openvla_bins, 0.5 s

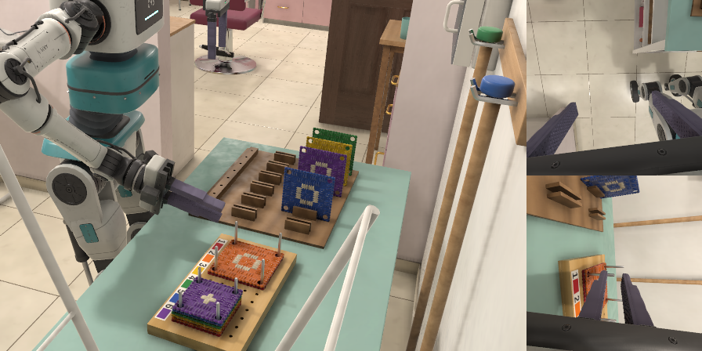R -100 76 1252, 92 39 -5, 25 -69 -68, 24. L -149 -408 1885, -6 88 48, -17 46 -87, 128. Base. Camera 775, 6 -88 -48

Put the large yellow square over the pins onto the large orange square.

174 83 156 176 161 172 48 128 128 128 128 128 128 255 128 128 128
